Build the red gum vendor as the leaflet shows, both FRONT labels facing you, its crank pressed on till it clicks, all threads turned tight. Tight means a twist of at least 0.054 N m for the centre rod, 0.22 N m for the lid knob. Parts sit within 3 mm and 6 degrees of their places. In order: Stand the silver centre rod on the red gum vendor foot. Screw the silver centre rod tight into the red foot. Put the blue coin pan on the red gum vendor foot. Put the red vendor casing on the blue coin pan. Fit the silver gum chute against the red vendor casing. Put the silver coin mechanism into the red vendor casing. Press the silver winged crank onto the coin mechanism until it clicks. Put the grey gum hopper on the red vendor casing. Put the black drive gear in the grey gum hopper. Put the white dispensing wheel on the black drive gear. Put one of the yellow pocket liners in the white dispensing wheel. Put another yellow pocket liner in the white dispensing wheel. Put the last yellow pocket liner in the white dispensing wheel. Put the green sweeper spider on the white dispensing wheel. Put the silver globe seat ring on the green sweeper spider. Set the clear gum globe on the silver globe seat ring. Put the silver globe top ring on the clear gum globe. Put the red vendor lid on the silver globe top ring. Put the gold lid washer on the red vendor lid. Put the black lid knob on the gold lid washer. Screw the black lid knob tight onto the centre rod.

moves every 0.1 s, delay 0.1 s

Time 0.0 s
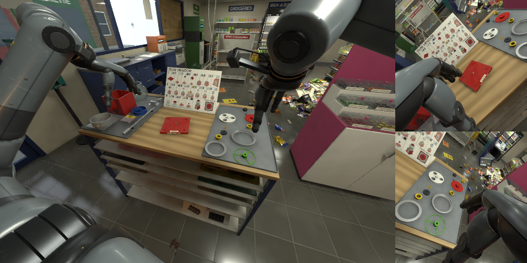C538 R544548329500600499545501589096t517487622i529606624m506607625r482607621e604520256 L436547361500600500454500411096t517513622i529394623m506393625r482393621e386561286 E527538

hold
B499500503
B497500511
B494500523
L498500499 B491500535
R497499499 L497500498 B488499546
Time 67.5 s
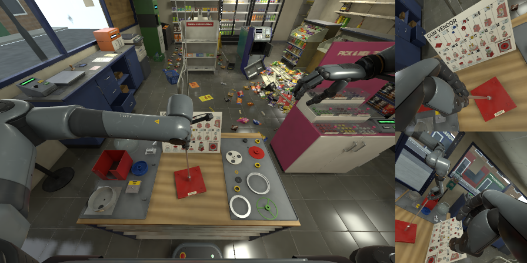C546 R591559347460591509411459518035t517521624i526572625m506572624r487541567e626546258 L489609336506595469520469407000t518459622i524447624m506448624r487459564e405546300 E500546

L500499499500553499500e486495489
L500499499500553499500r500500497
L499499499500553500500
L499499500500554500500
L500499500500553499500r500499497
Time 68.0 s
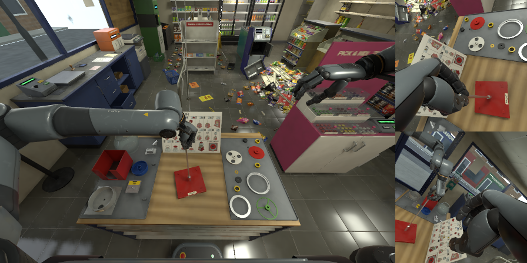C546 R591558347460591509411459518035t517521624i526572625m506572624r487541567e626546258 L488609335477595478432468434000t518458622i524447624m506448624r487459560e399544295 E500546

L500499500500553499500e505497504
L499499500500553500500
L499500500500553500500
L500500500499554500500r500499499
L500499500499553501500
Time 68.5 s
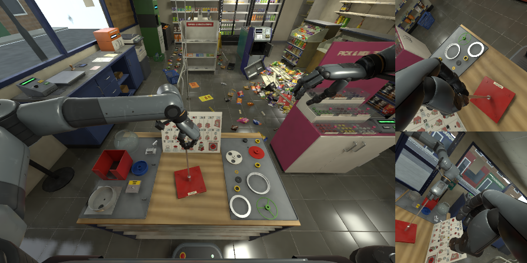C546 R591558347460591509411459518035t517521624i526572625m506572624r487541567e626546258 L488609336470595508408469523000t518458622i524447624m506449624r487458557e402545298 E500546

L500499500500553501500
L500500500500553500500e519502512
L500500500500553500500
L500499500500553501500
L500499500500554501500
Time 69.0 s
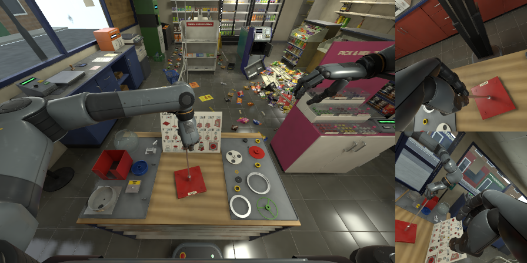C546 R591558347460591509410459518035t517521624i526572625m506572624r487541567e626546258 L488608337491595530470469590000t518458622i524447624m506449624r486457556e411547304 E500546

L500500500500553501500e514498508
L500499500500553501500
L501499500500549501500
L501499500500543501500
L501499499500531501500
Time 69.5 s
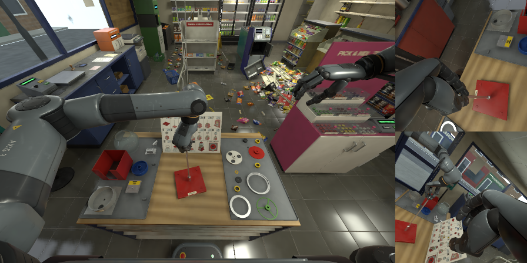C546 R591558347460591509411459518035t517521624i526572625m506572624r487541567e626546258 L489609337519595525558469576000t518458622i524447624m506449624r486457556e417548307 E500546

L501499499500514500500
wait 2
Lt500494498
Lt499499499i500502499m500499500r500501502
Lt499507500i501494500m500491500r500502506
Lt499513501i501490500m500487501r500501506
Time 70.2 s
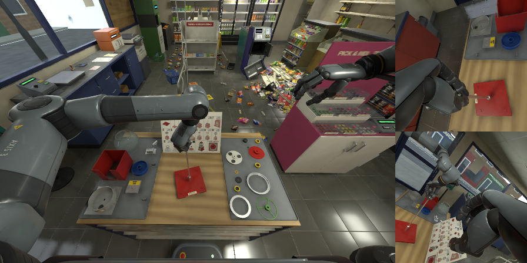C546 R591558347460591509411459518035t517521624i526572625m506572624r487541567e626546258 L489609337523595521571469563000t518458622i524446624m506448624r486458557e418548307 E500546

Lt499514501i501488500m500487501r500501506
Lt500509501i501489500m500489501r500501505
L499500499m500496500r500501504
Li500499500
L499500500500498500500m500501500
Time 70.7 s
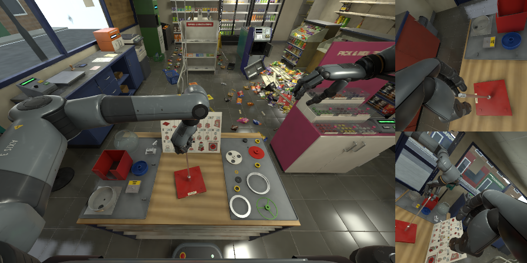C546 R591558347460591509411459518035t517521624i526572625m506572624r487541567e626546258 L489609337523595521571469563023t517472623i525433624m506433624r487460566e418548307 E500546

R500500500 L500500500500485500500i500502500e501498501
L500500500500469500500m500501500
L500500499500458500500
L500500499500451500500e494500498
L500500499500448500500
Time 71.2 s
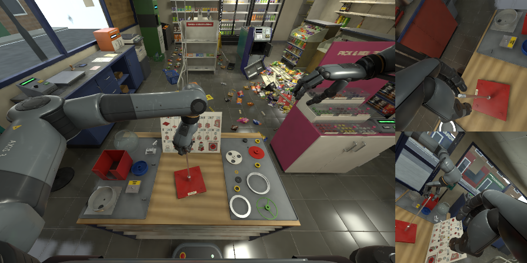C546 R591558347460591509411459518035t517521624i526572625m506572624r487541567e626546258 L489609337513595529540469586022t517473624i525434624m506434624r487460567e417548307 E500546

L500500500500447499500
L500500500500447499500e485499493
L500500499500447500500
L500499499500448500500
L500499500500448499500e481494488
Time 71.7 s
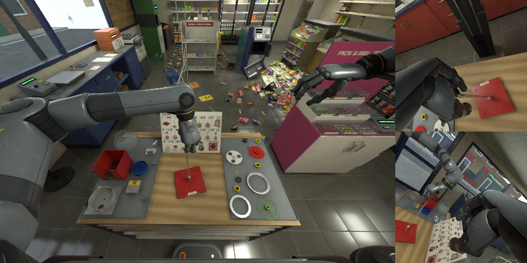C546 R591558347460591509411459518035t517521624i526572625m506572624r487541567e626546258 L488609337482595526448468579022t517473624i525434624m506434624r487460567e410548303 E500546

L500500500500448499500
L500500500500448499500
L500500500501447499500
L500500500501448500500e488491490
L500500500500448500500
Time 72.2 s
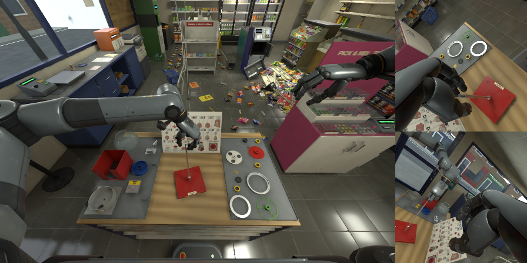C546 R591558347460591509411459518035t517521624i526572625m506572624r487541567e626546258 L488608336469595499405469498022t517473624i525434624m506434624r487460567e401545297 E500546

L501499501500447499500
L501500500500447499500
L500501500500446500500
L500500500500447500500
L500500500500447500500e510501508
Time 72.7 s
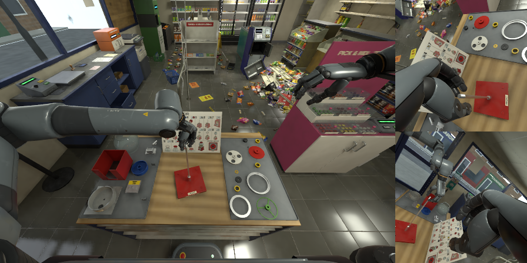C546 R591558347460591509411459518035t517521624i526572625m506572624r487541567e626546258 L488608336484595473452469418022t517473624i525434624m506434624r487460567e399544296 E500546

L500500500500447500500
L500500501501447500500
L500500501500447500500e517503512
L499500500500448500500
L499500499500453501500
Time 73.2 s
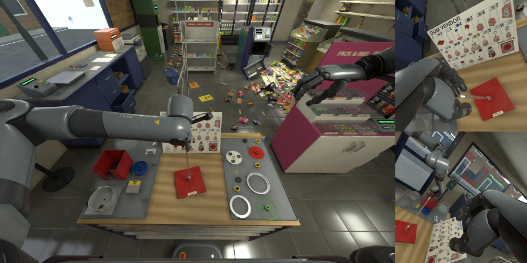C546 R591559347460591509411459518035t517521624i526572625m506572624r487541567e626546258 L489609336515595473543469415022t517473624i525434624m506434624r487460567e405546301 E500546

L500500499499463501500t500498500i500501500m500502500
L500500500499479500500t500495500i500503500m500504500e508501505
Re500503501 L500501500500493500500m500504500
Lt500496500i500503500m500504500
L499500499t500496500i500503500m500504500
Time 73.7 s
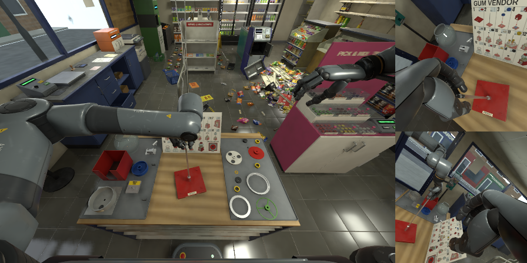C546 R591559347460591509410459518035t517521624i526572625m506572624r487541567e626547258 L489609336527595485582469452016t517469624i525436624m506437624r487460567e411548304 E500546

Lt500496500i500503500m500505500
Lt500496500i500503500m500505500
Lt500496500i500504500m500505500
Lt500496500m500505500
Lt499496500i500504500m500505500
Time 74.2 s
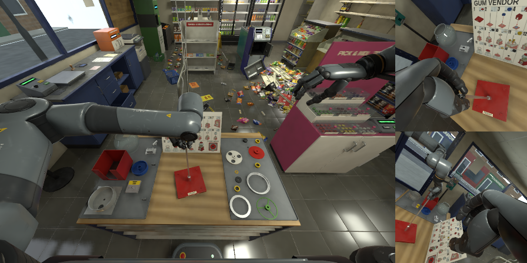C546 R591558347460591509411459518035t517521624i526572625m506572624r487541567e626547258 L489609336527595485582469451005t517463624i525440624m506444625r487460567e411548304 E500546

Lt499496500i500499500
Lt500498499i500501500m500501499
Lt501495498i500503499m500502498r500499498
Lt501492496i500506498m500503497r500500497
L501500500500503500500m500504498
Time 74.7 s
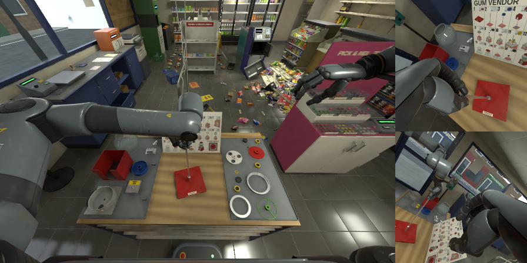C546 R591558347460591509411459518035t517521624i526572625m506572624r487541567e626547258 L489609336527595485582469451000t517459623i525442625m506447624r487460566e411548304 E500546

L500499500500516500500t500496499i500504499m500502500r500500497e495495497
L500499500500531500500t501496499m500502499r500500497
L500499500500542500500m500502499r500500497
L500499500500549500500t501494498r500500497e483495489
L500500500500553500500i500504499m500502499
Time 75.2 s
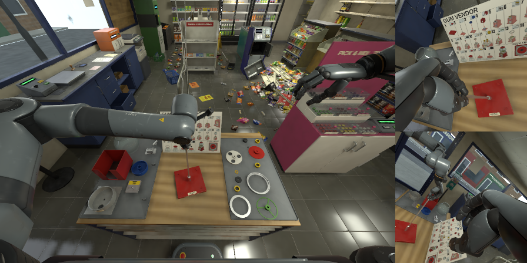C546 R591558347460591509411459518035t517521624i526572625m506572624r487541567e626547258 L489609336515595473547469417000t518458623i524443624m506449623r487460561e407546302 E500546

L500500500500553500500t500493498m500503499r500499497
L500499500500552500500
L500500500500552500500e489494491
L500500500500553499500t500493497i500505498r500499499
L500499500500552500500
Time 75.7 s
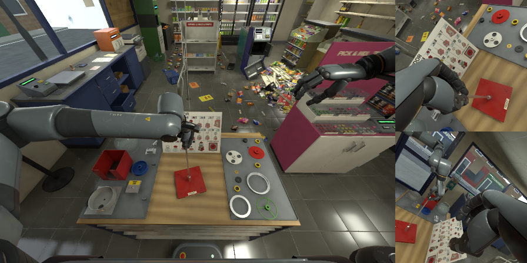C546 R591558347460591509411459518035t517521624i526572625m506572624r487541567e626547258 L488609336485595473455469416000t518457623i524444624m506450623r487459558e400544296 E500546

L500500500499553500500
L500500500499553500500
L500499500499553500500
L500500500499553500500
L500500500499552500500e513502510
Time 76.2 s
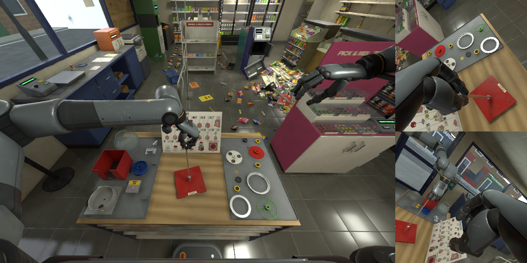C546 R591558347460591509411459518035t517521624i526572625m506572624r487541567e626547258 L488609336469595499405469494000t518457622i524444624m506450623r487458557e401544297 E500546

L500499500499553500500
L500500500499553500500
L501500499499553500500
L500500499500553501500e519503512
L500500500500553501500
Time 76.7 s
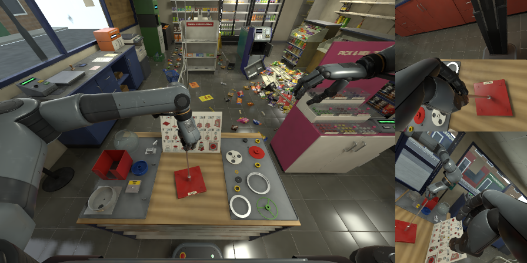C546 R591558347460591509410459518035t517521624i526572625m506572624r487541567e626547258 L488609337483595526445469577000t518457622i524444624m506450623r487458557e409547302 E500546

L501500499499553501500
L501499499499552501500e516500508
L500499499500553501500
L500500499500552501500
L500499499500547501500e508496504
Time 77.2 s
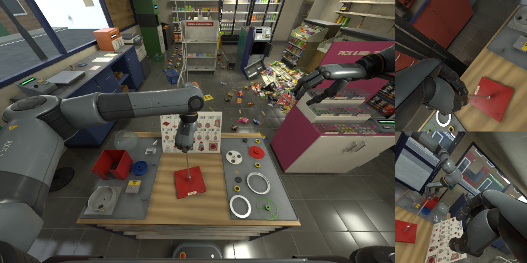C546 R591558347460591509411459518035t517521624i526572625m506572624r487541567e626547258 L489609337513595529536468588000t518457622i524444624m506450623r487458557e416548306 E500546

L500499499500538501500
L500500499500522501500
hold
hold
L500499498500500500500t500493498m500502499r500499499
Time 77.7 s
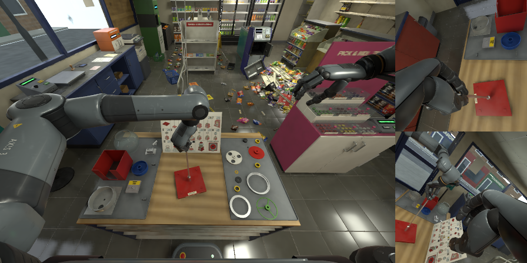C546 R591559347460591509411459518035t517521624i526572625m506572624r487541567e626547258 L489609337523595520571469563000t518457622i524444624m506450623r487458557e418547307 E500546

Lt499498499i500501499m500498500r500500501
Lt499508501i500495500m500490501r500501505
Lt499514501i501491501m500487501r500502510
Lt499515501i501491501m500485501
Lt499510501i501493501m500488501
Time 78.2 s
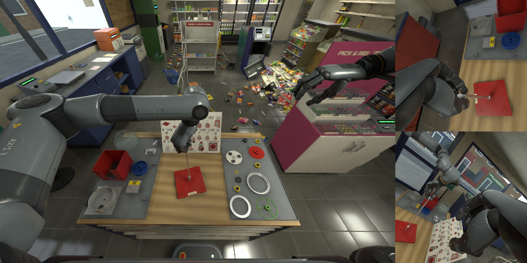C546 R591559347460591509411459518035t517521624i526572625m506572624r487541567e626547258 L489609337523595520572469563010t517466623i525438624m506440624r487459564e418547307 E500546

Lt500504500i500498500m500495500
Lm500499500
L500500501500497500500m500502500
L500500500500484500500
L500500499500469500500
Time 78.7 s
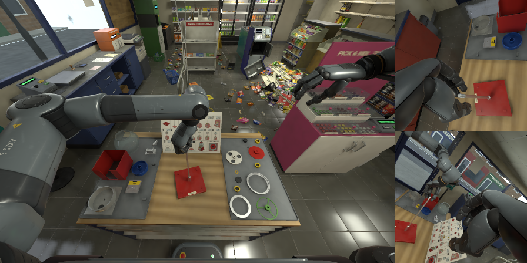C546 R591559347460591509411459518035t517521624i526572625m506572624r487541567e626547258 L489609337522595522568469566022t517472623i525434625m506434624r487459567e418547307 E500546

L500500499500458500500e497501499
L500501499500451500500
L500500500500448500500
L500500500500447499500e487499494
L500500500500447499500
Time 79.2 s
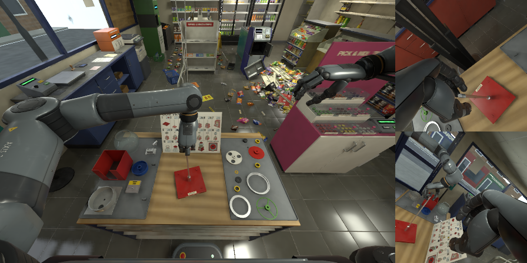C546 R591559347460591509411459518035t517521624i526572625m506572624r487541567e626547258 L488609337497595531493469595021t517472623i525434625m506435624r487459567e415549306 E500546

L500500499500448500500
L500500499500448500500e483495490
L500499500500447499500
L500499500501448499500
L500500500500448499500
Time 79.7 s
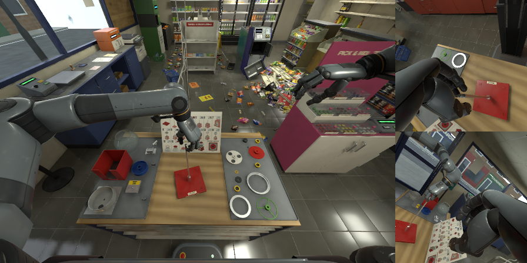C546 R591558347460591509411459518035t517521624i526572625m506572624r487541567e626547258 L488609337472595514416469544021t517472623i525434625m506435624r487459567e407546301 E500546

L500500500500448499500e486491489
L500500500500448500500
L501499500501447500500
L501500500501447500500
L500500500500447499500
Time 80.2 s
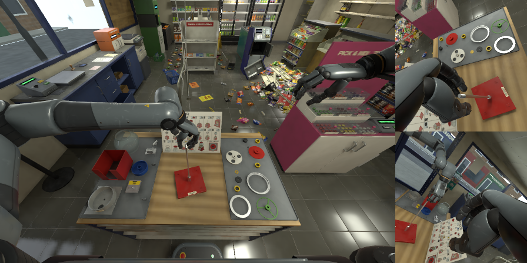C546 R591558347460591509411459518035t517521624i526572625m506572624r487541567e626547258 L488609336473595485418469452021t517472623i525434625m506435624r487459567e400543296 E500546

L500500500500447499500
L500501500500447500500e506499505
L500501501500447500500
L500499501500447500500
L500500500500447500500
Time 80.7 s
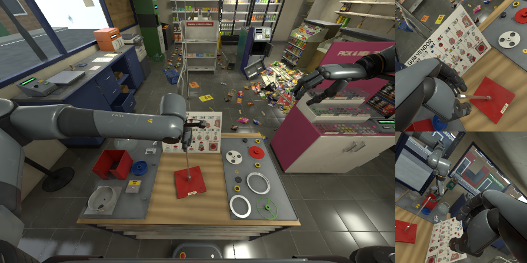C546 R591558347460591509411459518035t517521624i526572625m506572624r487541567e626547258 L489609336499595469497469405021t517472623i525434625m506435624r487459567e401543297 E500546

L500500500500447500500e517502512
L500500500500449500500
L499500500500454501500
L499500499500463501500t500498500i500503500m500502500
L500500499500478500500t500496500i499505500m500505500
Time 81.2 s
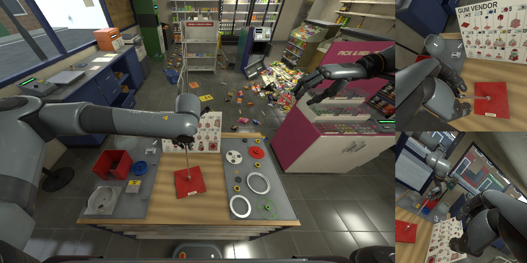C546 R591558347460591509411459518035t517521624i526572625m506572624r487541567e626547258 L489609336524595481575469441021t517472623i525434625m506435624r487459567e409546303 E500546

Li499505500
Lt500496500i499506500m500505500
Lt500497500i499506500m500505500
Lt500497500i499506500m500505500
L500500500t500497500i500501499m500505500
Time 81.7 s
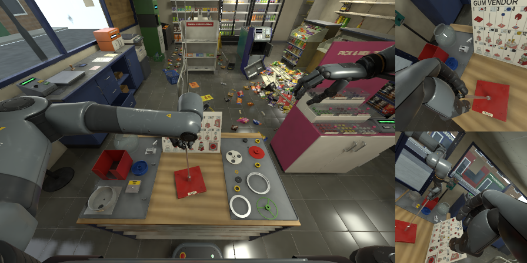C546 R591558347460591509411459518035t517521624i526572625m506572624r487541567e626547258 L489609336527595485582469451009t517467623i525442625m506442625r487459567e411547304 E500546

Lt500497500i500500499m500505500
Lt500496500m500506499
Lt500496500m500505499
Lt500496500
Lt500496500
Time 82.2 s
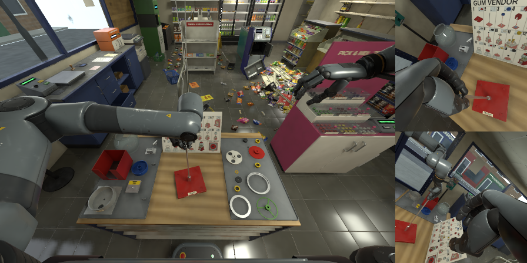C546 R591558347460591509411459518035t517521624i526572625m506572624r487541567e626547258 L489609336527595485581469451001t517462623i525442625m506448625r487459567e411547304 E500546

L500500500500502500500m500501500
L501500500500515500500t500498499i500502499m500502499r500500499
L501500500500531500500t500495498i500504499m500504498r500500497e490494494
L501500500500543500500t500494498
L501499500500549500500t500495498r500500497
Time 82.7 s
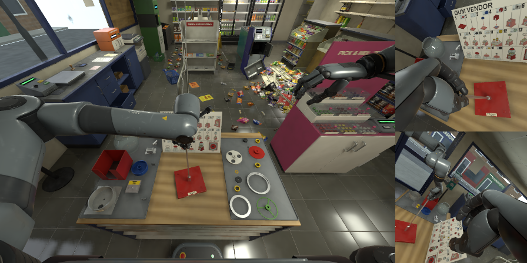C546 R591558347460591509411459518035t517521624i526572625m506572624r487541567e626547258 L489609336520595476561469427000t517459623i524442624m506449624r487459565e409545303 E500546

L500499500500551500500t500495498i500503499r500500497
L500500500500553500500t500494498i500504499e486495489
L500500500500553500500m500503498r500500497
L500500500500553500500t500493498i500504499r500500497
L500499500500552500500m500504498
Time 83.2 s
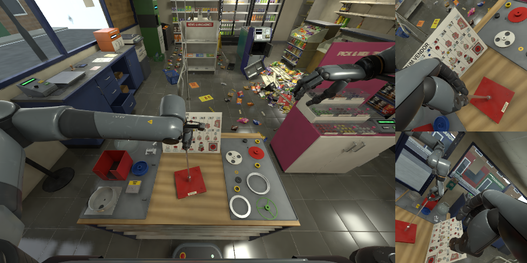C546 R591559347460591509411459518035t517521624i526572625m506572624r487541567e626547258 L489610336490595470472469409000t518457623i524444624m506450624r487459561e401544297 E500546

L500499500500552500500r500499497
L500500500500552500500
L500500500499553500500e504496503
L500499500499553500500i500504498r500499499
L500499500499553500500
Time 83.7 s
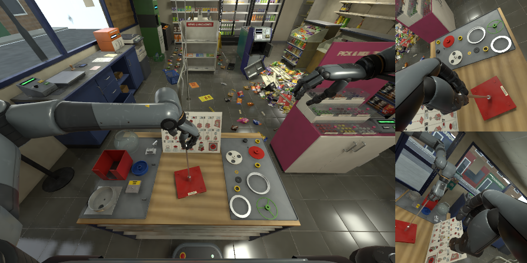C546 R591558347460591509410459518035t517521624i526572625m506572624r487541567e626547258 L488609336470595493408469475000t518457623i524444624m506451623r487458557e400543296 E500546

L500500500499552500500
L500500500499552500500
L500500500499553500500
L501500500499553501500e520503513
L501500500500553501500
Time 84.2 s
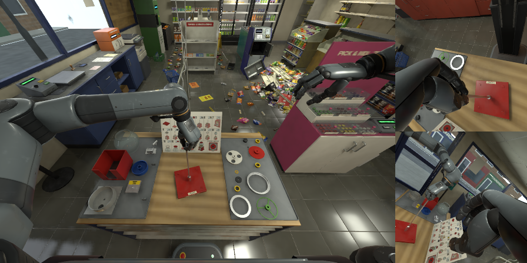C546 R591558347460591509410459518035t517521624i526572625m506572624r487541567e626547258 L488609337478595522430469565000t518457623i524444624m506451623r486458557e407546301 E500546

L500500499500553501500
L500499499499553501500e517501509
L501500500499553501500
L501500499500553501500
L500499499500552501500e511497505
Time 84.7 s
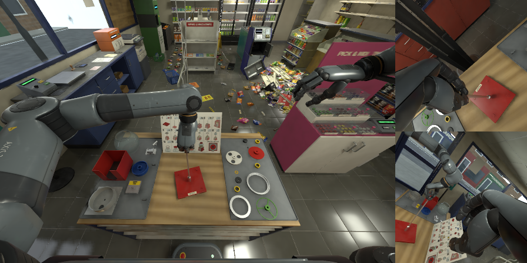C546 R591559347460591509411459518035t517521624i526572625m506572624r487541567e626547258 L488610338507595531517469593000t518457623i524443624m506451623r486458557e415548306 E500546

L500499499500547501500
L501499499500538501500
L501500499500522501500
hold
hold
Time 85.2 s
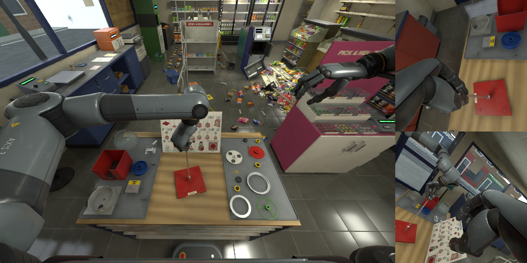C546 R591558347460591509411459518035t517521624i526572625m506572624r487541567e626547258 L489609337524595520571469563000t518456623i524444624m506451623r486458557e418546307 E500546

hold
Lm500503499
Lt499499499i500501500m500498500r500500502
Lt499508500i500495500m500490501r500502506
Lt498514501i501492501m500484502r500501506
Lt499515501i501491500m500485501r500501506
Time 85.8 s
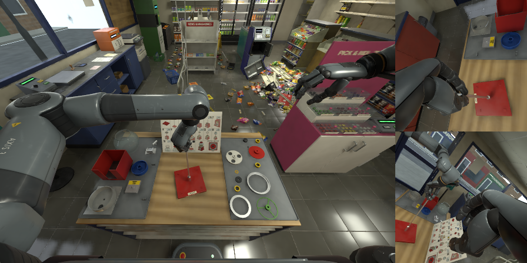C546 R591558347460591509411459518035t517521624i526572625m506572624r487541567e626547258 L489609337523595520571469563000t518460622i525441624m506447623r487459560e418546307 E500546

Lt499510501i501493501m500487501r500501505
Lt500504500i500497500m500496500r500501504
Li500500501
L499500500500498500500i500501500
L499499500500484500500m500501500
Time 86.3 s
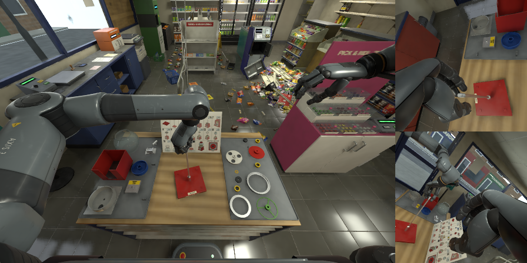C546 R591558347460591509411459518035t517521624i526572625m506572624r487541567e626547258 L489609337523595521571469563022t517472623i525434625m506433625r487460567e418546307 E500546

L500499500500469500500
L500500499500457500500e497500499
L500501499500450500500
L500500500500448500500
L500500499500447500500e488500494
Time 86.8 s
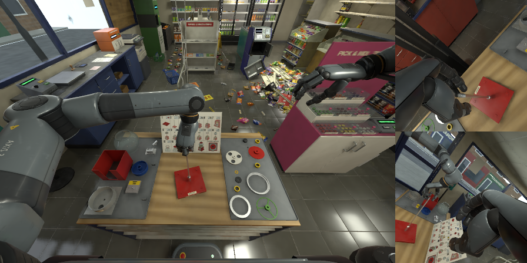C546 R591559347460591509411459518035t517521624i526572625m506572624r487541567e626547258 L489610337504595531512469594021t517472623i525434625m506434625r487460567e416548307 E500546

L500499500500447499500
L500500499500448499500e483497491
L500500499500448500500
L500500500500448500500e483493489
Re500500500 L500500500501447499500
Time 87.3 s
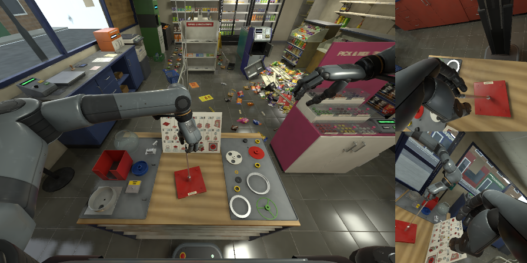C546 R591559347460591509411459518035t517521624i526572625m506572624r487541567e626547258 L488610337475595519427469560021t517472623i525434625m506434625r487460567e409547303 E500546

L500499500501447499500
L501499500500448499500
L500501500500448499500
L500500501501447500500
L500500500500447500500
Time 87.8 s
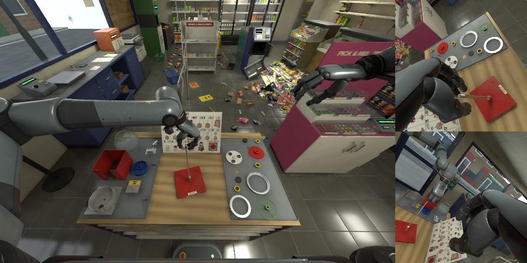C546 R591559347460591509411459518035t517521624i526572625m506572624r487541567e626547258 L488610336470595490410469469021t517472623i525434625m506434625r487460567e401543297 E500546

L500500500500448500500
L500500500500447500500
L500500500501446499500
L500500501501447500500e508501507
L500500500500448500500
